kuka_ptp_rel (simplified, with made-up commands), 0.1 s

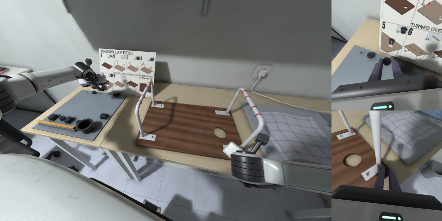R joints 83 34 -112 125 -143 100 130, 455 -208 29, 58 -37 -73, -54 -84 0, 14. L joints 82 70 -95 64 -117 47 49, 587 687 74, 48 42 -77, 65 -76 0, 29. Torso joints 270. Base. Head 22 45. Camera 144 31 503, 66 27 -70, 38 -93 0

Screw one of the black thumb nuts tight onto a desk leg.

R: GRIP(14.1)
L: PTP_REL {A1 -0.08, A2 0.00, A3 0.10, A4 0.00, A5 -0.02, A6 0.01, A7 -0.01}
L: GRIP(22.9)
